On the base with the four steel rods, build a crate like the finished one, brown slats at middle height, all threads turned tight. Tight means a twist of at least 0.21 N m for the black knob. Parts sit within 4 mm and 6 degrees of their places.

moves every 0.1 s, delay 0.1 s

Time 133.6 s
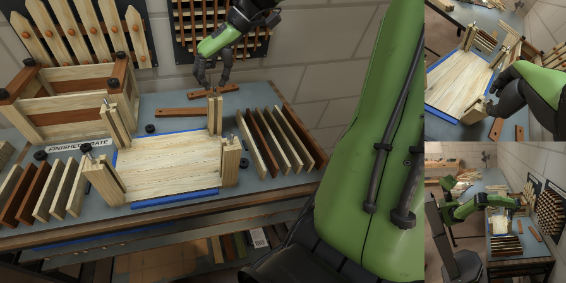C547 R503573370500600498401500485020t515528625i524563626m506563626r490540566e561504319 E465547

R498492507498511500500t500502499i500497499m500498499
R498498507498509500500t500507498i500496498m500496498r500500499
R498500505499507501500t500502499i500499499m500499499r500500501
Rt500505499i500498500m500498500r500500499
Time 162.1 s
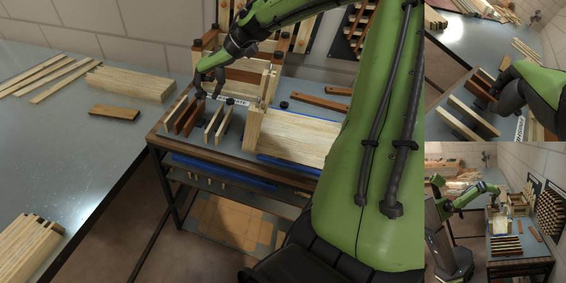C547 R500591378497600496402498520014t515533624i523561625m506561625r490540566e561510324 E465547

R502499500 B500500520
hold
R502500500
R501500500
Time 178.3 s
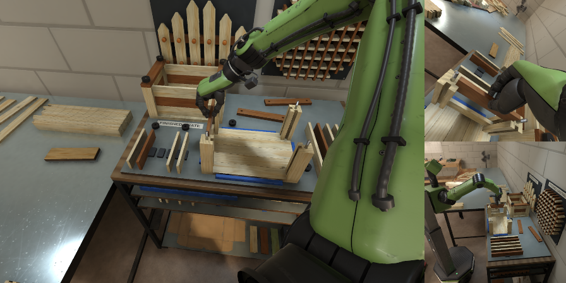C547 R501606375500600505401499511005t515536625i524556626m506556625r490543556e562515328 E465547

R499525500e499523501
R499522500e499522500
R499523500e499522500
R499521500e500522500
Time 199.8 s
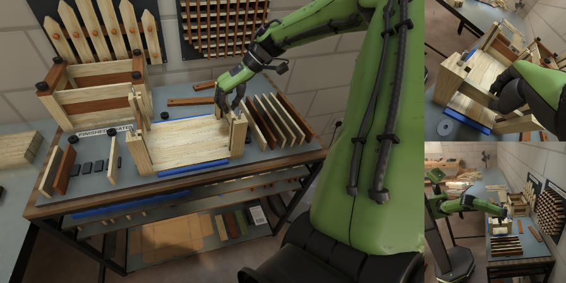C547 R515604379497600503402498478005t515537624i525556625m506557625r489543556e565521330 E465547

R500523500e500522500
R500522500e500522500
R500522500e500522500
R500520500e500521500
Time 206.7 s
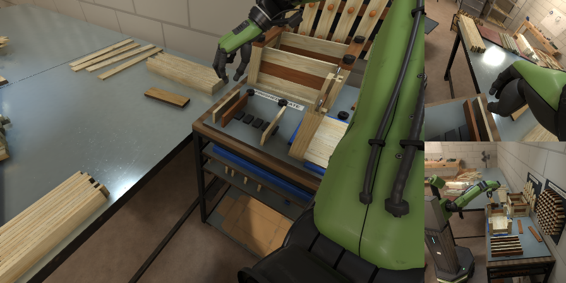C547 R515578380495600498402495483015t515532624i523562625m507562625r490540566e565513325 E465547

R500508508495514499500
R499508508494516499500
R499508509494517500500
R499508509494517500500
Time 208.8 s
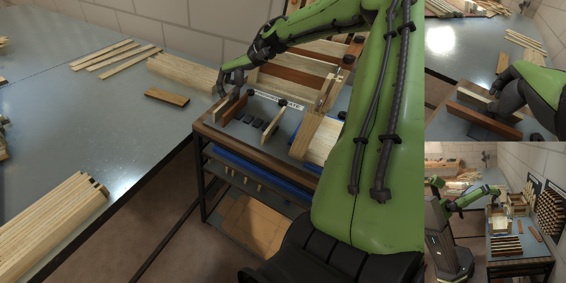C547 R514600392486597480418500557015t515532624i523562625m507562625r490540566e567522329 E465547

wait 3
R499502500501500500500
R499505500
R500507500501500499500
R500508500501500499500
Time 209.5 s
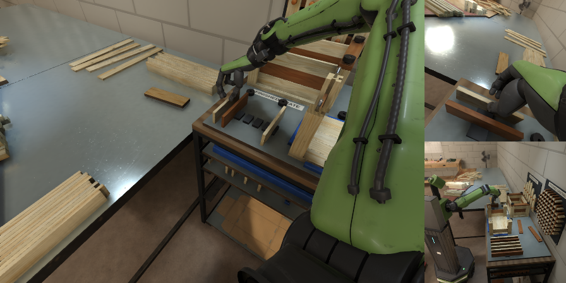C547 R514602392486597482418499557015t515532624i523562625m507562625r490540566e567523330 E465547

R499508500501500499500
R499507499501500499500
R500507499501500499500
R500507500501500499500
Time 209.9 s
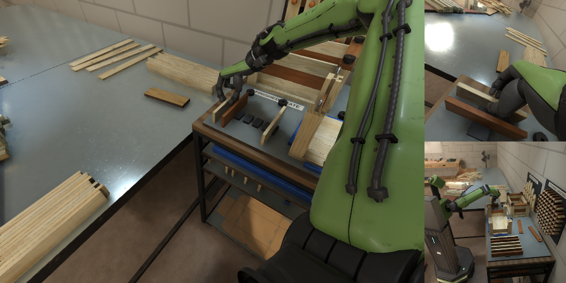C547 R514605392488598483418500557015t515532624i523562625m507562625r490540566e566524330 E465547

hold
R499501500501500500500
Rt500504500i500497500m500496500
Ri500496500
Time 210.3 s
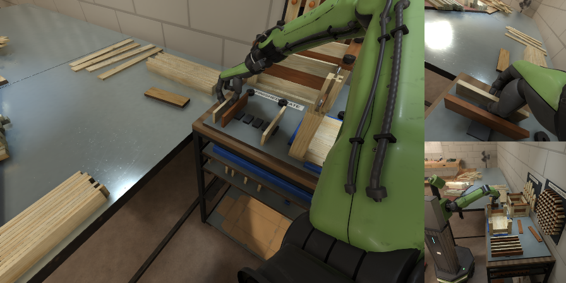C547 R514606392488598484418499557014t515532624i523562625m507562625r490540566e566524330 E465547

Rt500505500i500496500m500495500
Rt500504500i500496500m500495500
Rt500499500i500496500m499500500
Rt500502499i500499500m500499499
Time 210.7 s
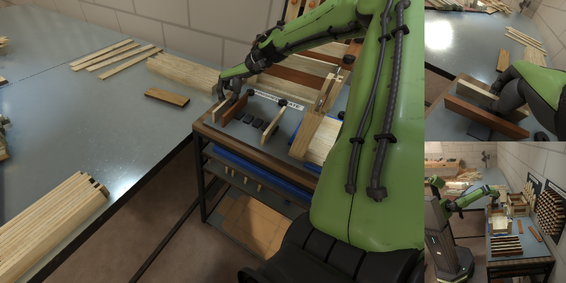C547 R514606392488598485418499557007t515535625i524557626m507557626r490540566e566524330 E465547

Rt500508497i500499499m500498498r500500498
Rt501514496i499497498m500495498r500500497
Ri499495498m499494498r500500497
Rr500500497
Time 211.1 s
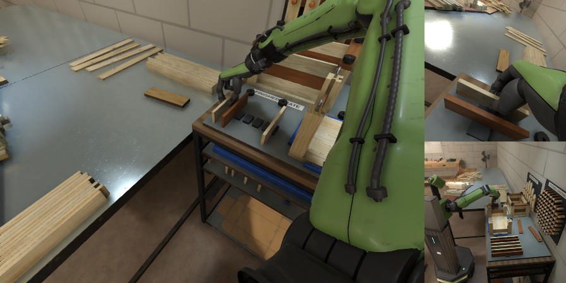C547 R514606392488598485418499557005t515537624i524558625m506557625r490540564e566524330 E465547

Rr500500497
Rr500500497
Rr500500497
hold
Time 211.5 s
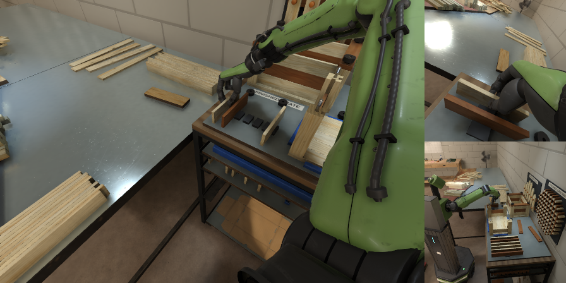C547 R514606392488598485418499557005t515537624i524557625m506557625r490540560e566524330 E465547

R500498500499500500500r500501497
R500496500
R500494500499500501500
R501491500499500501500m500494497r500501499
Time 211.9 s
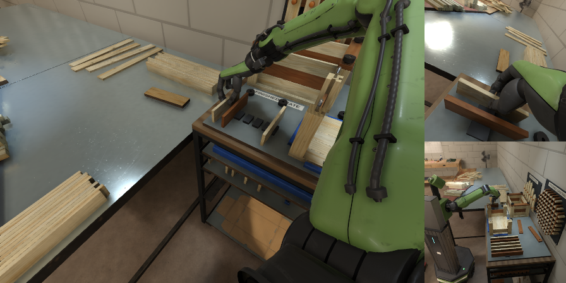C547 R514605392488598483418500557005t515537624i524557625m506557625r490541557e566523330 E465547

R501487501498500501500
R500481501498499502500
R496473497498495502500r500501499
R494467492499491501500
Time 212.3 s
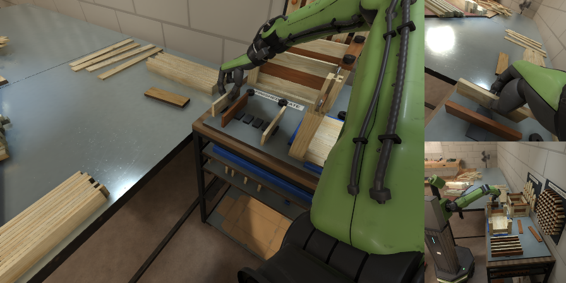C547 R514597392486597480416499555005t515537624i524557625m506557625r490542556e566521329 E465547

R490466486501487500500
R488469482502485500500
R489473482502485499500
R491477483502487499500
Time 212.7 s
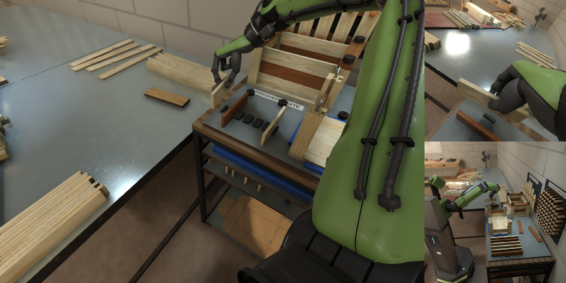C547 R510585386490597480408498539005t515537624i524557625m506557625r490543556e565516327 E465547

R494483487501490499500
R496489491501493500500
R499495495
R500498498
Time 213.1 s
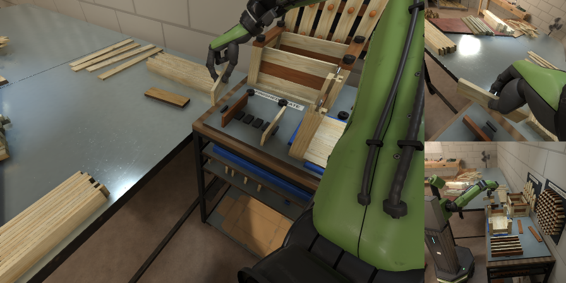C547 R508579381493598481404499527005t515537624i524557625m506557625r490543556e563511324 E465547

hold
hold
R499492499500499500500
R499483499501498500500
R500471497502498500500
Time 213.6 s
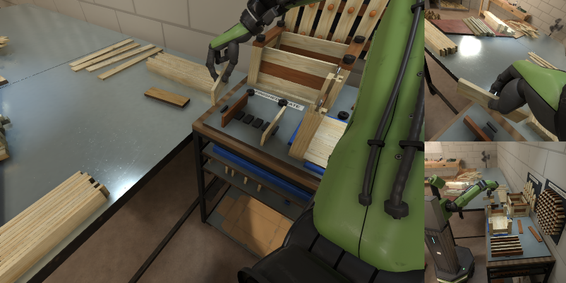C547 R508578381493598481404499526005t515537624i524557625m506557625r490543556e563511324 E465547

R500464495501497501500e500489489
R501461493501497501500e500484490
R501462494502497500500
R501472494501498500500
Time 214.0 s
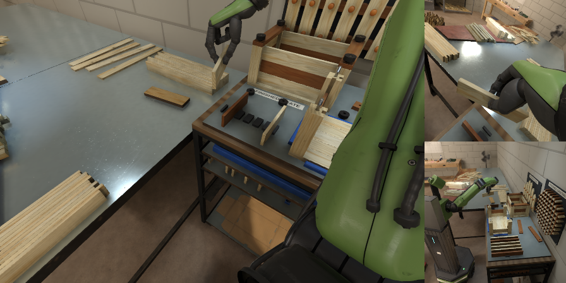C547 R508562379493598484402497522005t515537624i524557625m506557625r490543556e563504319 E465547

R501480496501499500500
R501490497
hold
hold
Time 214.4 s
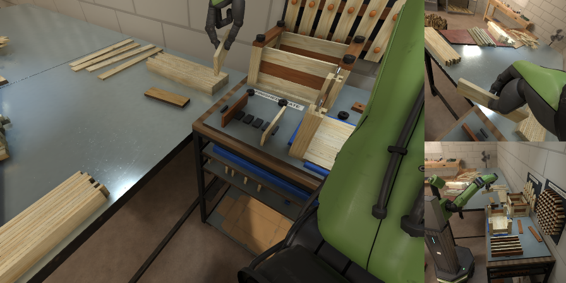C547 R508554378494599485402497520005t515537624i524557625m506557625r490543556e563502317 E465547

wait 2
B500500499
B500500492
B500500478
R501500500 B500500461
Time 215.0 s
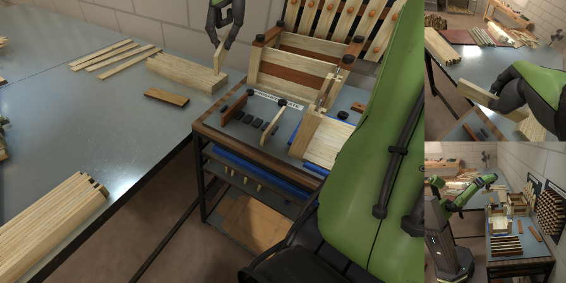C547 R509554378494599485402497520005t515537624i524557625m506557625r490543556e564503316 E465547

B500500447
R503499500 B500500437
B500500431
R500500499500500500500 B500500429
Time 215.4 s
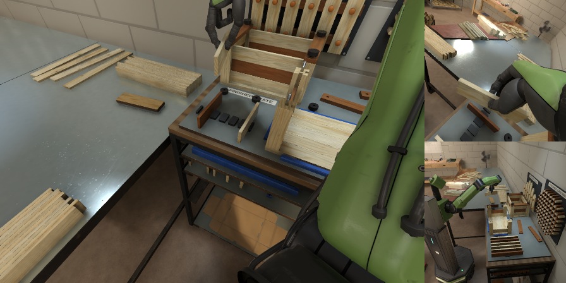C547 R509554378494599485402497520005t515537624i524557625m506557625r490543556e565503315 E465547

R500500499 B500500431
B500500437
B500500446
B500500460
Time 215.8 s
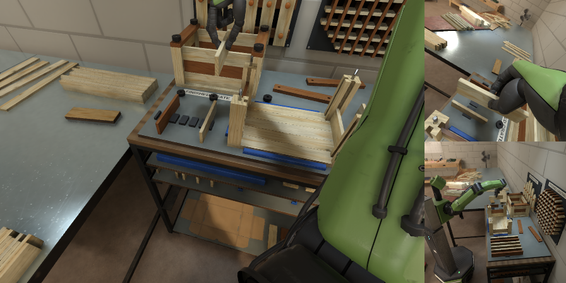C547 R509554378493599484402497520005t515537624i524557625m506557625r490543556e564503316 E465547

B500500475
R498500499
R497500499
hold
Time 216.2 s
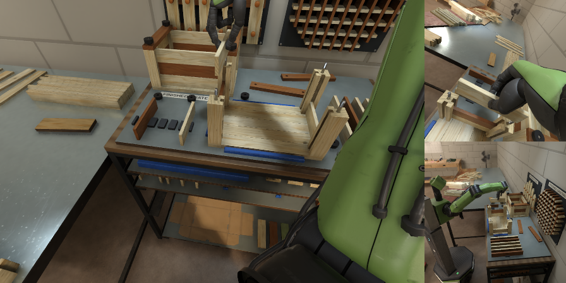C547 R509554378493599484402497520005t515537624i524557625m506557625r490543556e563503317 E465547

hold
hold
R500499499
R500496497501498500500
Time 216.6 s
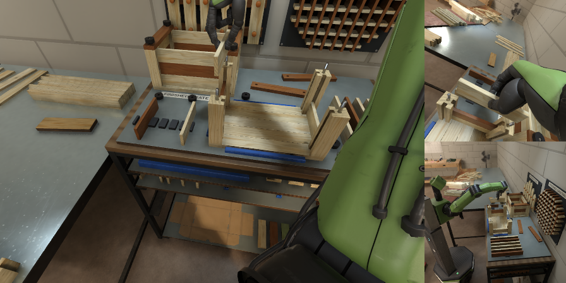C547 R509554378494599485402497520005t515537624i524557625m506557625r490543556e563503317 E465547

R501495495502496501500
R501507496500496501500
R501521498499497501500
R500525500498498501500
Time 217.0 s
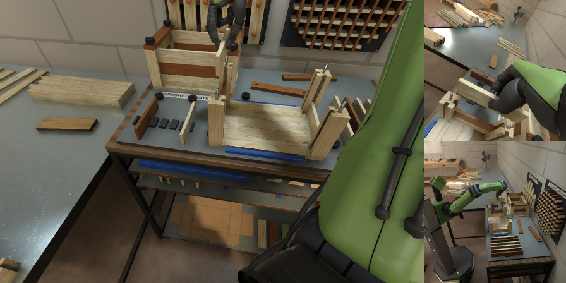C547 R509556376493599485401496516005t515537624i524557625m506557625r490543556e564504318 E465547

R500520501
R500514500
R500509499500500500500
R500507499
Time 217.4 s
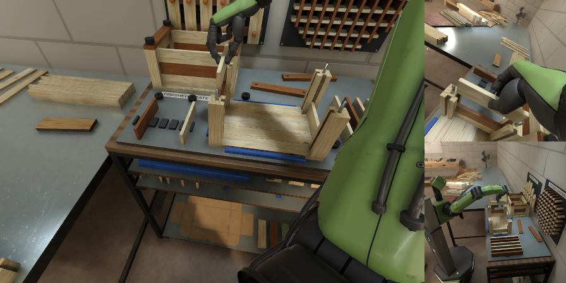C547 R509564376493598483401495514005t515537624i524557625m506557625r490543556e565506319 E465547

R500506500500500500500e501503502
R500503500e501498502
hold
hold
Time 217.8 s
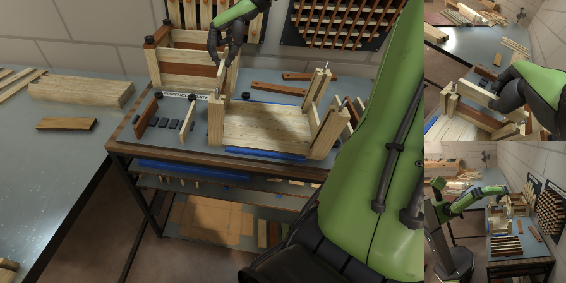C547 R509565376492598483401495514005t515537624i524557625m506557625r490543556e565507319 E465547

R500500500500500500500
hold
hold
R500499499
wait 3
R500502500
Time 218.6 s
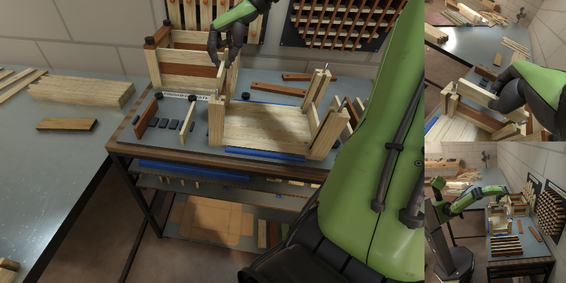C547 R509566376492598483401495514005t515537624i524557625m506557625r490543556e566507320 E465547

R499504501
R499505501
R499505500
R500503500
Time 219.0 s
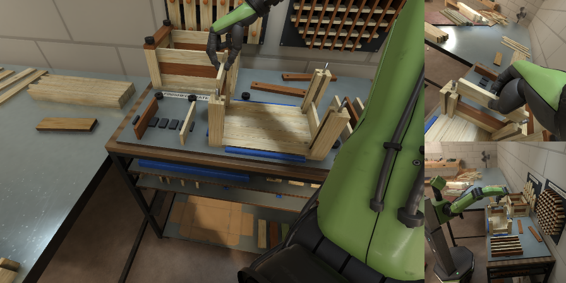C547 R509568376492598483401495514005t515537624i524557625m506557625r490543556e566508320 E465547

R501501500
R500500498
R498500497500500500500e501499499
R500500498499500500500e501496501
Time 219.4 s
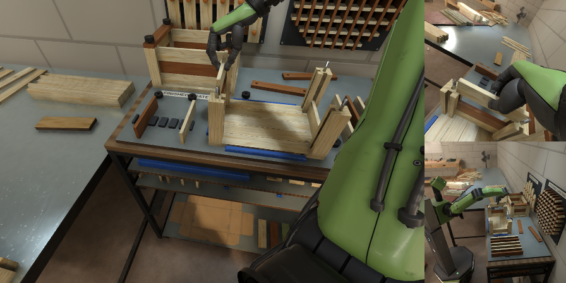C547 R509567376492598483401495514005t515537624i524557625m506557625r490543556e566507320 E465547

R501501500
R500504500
R499503500
hold
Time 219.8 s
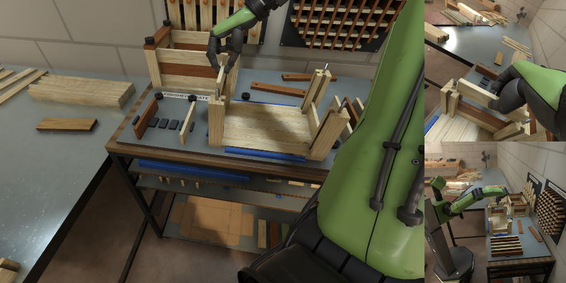C547 R509569376492598482401495514005t515537624i524557625m506557625r490543556e566508320 E465547

R500501500
hold
hold
hold
R500502500
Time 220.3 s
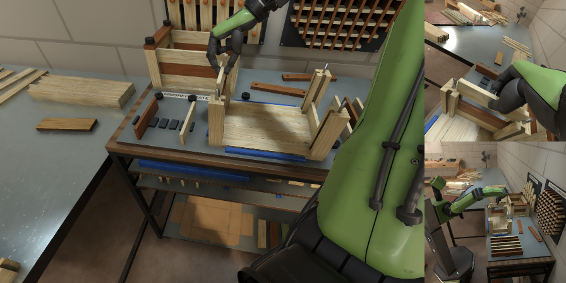C547 R509570376492598482401495514005t515537624i524557625m506557625r490543556e566509321 E465547

R500509500e500509500
R500517500e500518500
R500521500e500522499
R500519500e500520499
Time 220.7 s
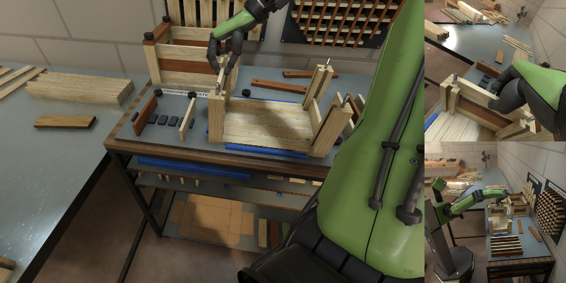C547 R509570376492598482401495514005t515537624i524557625m506557625r490543556e566509321 E465547

R500513499t502511497i499494498e500514499
hold
hold
hold
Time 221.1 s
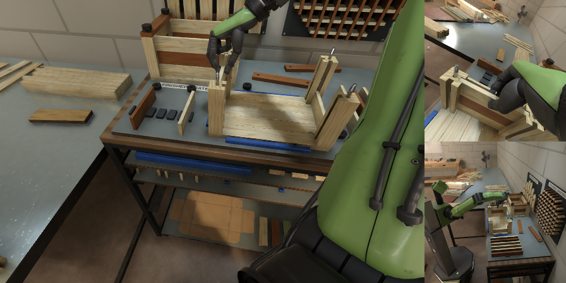C547 R509569376492598482401495514005t516537625i524557625m506557625r490543556e566509321 E465547

hold
Rt501510497i499495498m500495498
Rt501505499i499498499m500498499
Rt500499500i500501500m500501500
Rt500498500i500502500m500502500
Rt500497500i500503500m500503500
Rt500496500i500504500m500504500
Rt500493500i500506500m500506500r500499503
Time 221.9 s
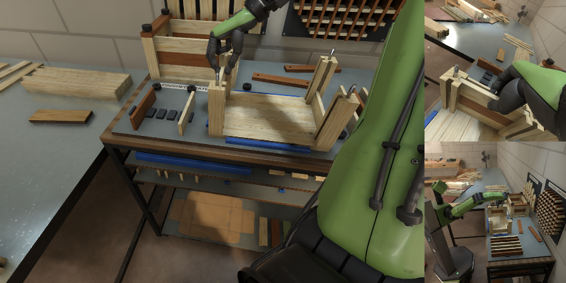C547 R509570376492598482401495514011t516534625i524560625m506559625r490543556e566509321 E465547

Rm500505500r500499505
Rr500499505
Rr500499506
Rm500501500r500499505
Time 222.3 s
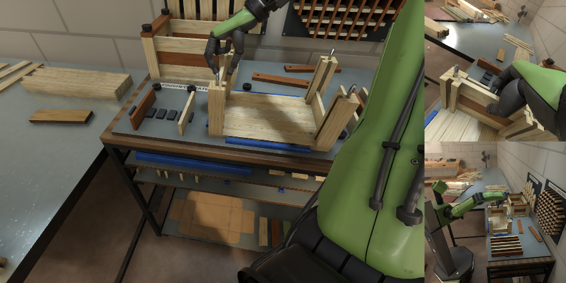C547 R509570376492598482401495514022t515528625i524565625m506565625r490542560e566509321 E465547

R499497500r500499504
R499493500501500500500
R500489500
R500486500t500503499i500499500m500499500
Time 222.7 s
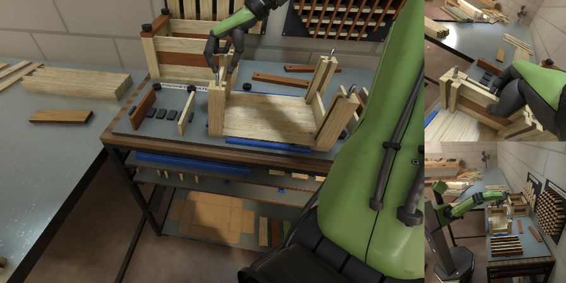C547 R509568376492598482401495514023t515528625i524565625m506566625r490540566e566508320 E465547

R499479501501502499500t500504499i499500500
R498472501501503499500t500508498i500498499m500498499r500500499
R495480507501508498500t500502500i500497500m500497500r500500501
R492498516500514498500t500501500i500499500m500499500r500500501
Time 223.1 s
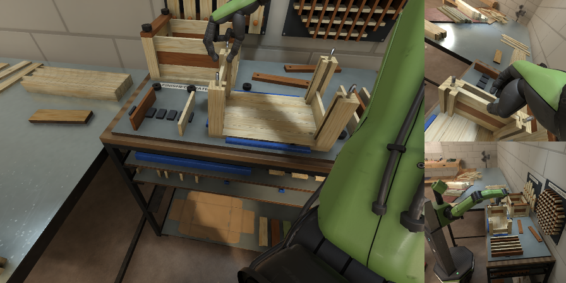C547 R508558377493599484402496518016t515533623i523564625m506564625r490540565e563504318 E465547

R490513521499516499500t499497501i500502501m500501501r500500501
R491517521499516499500t500499500i500501500m499500500
R493515516499513499500t500504499i500498499m500497499r500500499
R495511511500509500500t500499500i500499500m501500500r500500499
